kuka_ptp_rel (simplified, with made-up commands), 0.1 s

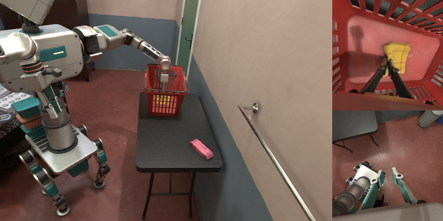R joints 114 36 -87 124 -109 105 11, 425 -120 369, 18 10 -98, 69 -72 6, 30. L joints 104 107 -127 84 -95 72 -7, 296 730 37, 17 -20 -97, 64 -73 26, 6. Torso joints 294. Camera 1175 -363 896, -49 65 -58, 75 65 9

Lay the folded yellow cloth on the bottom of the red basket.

L: GRIP(30.2)
